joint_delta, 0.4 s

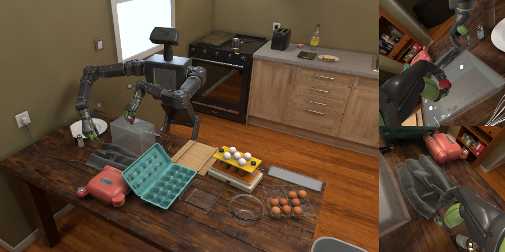R joints 84 64 -104 87 110 -45 -7, 493 -306 863, -28 20 -94, 89 43 -17, 36, tips 15 21 124, 24 72 125, 6 72 125, -10 41 66, -21 39 60. L joints 85 1 -90 112 48 -94 92, 365 -124 963, 1 1 -100, -95 30 -1, 24, tips 14 -27 124, 24 -65 125, 6 -66 125, -10 -43 56, -22 -42 51. Torso joints 420. Base. Camera 1808 750 1910, -81 -27 -52, -32 95 1

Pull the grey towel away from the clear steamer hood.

R506503503504499492504501t499500500i500500500m500500500l501500500 L499500499499499501500486t501495499i499503499m500503499r500501500l501500500 B500500500
